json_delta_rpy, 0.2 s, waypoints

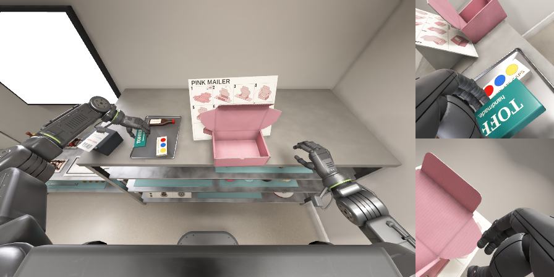R 395 -320 1033, 74 20 -64, 62 17 76, 24, tips 13 21 105, 17 58 105, 3 58 106, -11 58 103, -23 60 92. L 552 322 935, 0 -3 -100, -16 99 -2, 46, tips 13 -7 104, 18 -66 106, 3 -66 105, -10 -66 102, -23 -70 92. Base. Head 0 52. Camera 128 0 1453, 62 0 -79, 0 -100 0

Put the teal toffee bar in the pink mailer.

{"right": {"position": {"x": 0.9, "y": -0.2, "z": -0.4}, "grip": 0.29, "thumb": {"thumb_x": 0.8, "thumb_y": 0.6, "thumb_z": -0.7}, "index": {"index_x": 0.0, "index_y": -0.6, "index_z": 0.0}, "middle": {"middle_x": -0.4, "middle_y": -0.5, "middle_z": -0.6}, "ring": {"ring_x": 0.1, "ring_y": -0.9, "ring_z": -0.1}, "little": {"little_x": 0.1, "little_y": -1.7, "little_z": 0.0}}, "left": {"position": {"x": -3.2, "y": -57.1, "z": 26.7}, "rotation": {"roll": 5.2, "pitch": 2.5, "yaw": 17.0}, "grip": 0.39, "thumb": {"thumb_x": 0.0, "thumb_y": -12.9, "thumb_z": -1.1}, "index": {"index_x": -0.2, "index_y": 6.6, "index_z": -0.7}, "middle": {"middle_x": 0.0, "middle_y": 3.3, "middle_z": -0.5}, "ring": {"ring_x": -0.2, "ring_y": 1.6, "ring_z": 0.0}, "little": {"little_x": -0.1, "little_y": 0.0, "little_z": 0.0}}, "base": {"forward": 0.1, "left": 0.4, "turn_left": 0.0}}
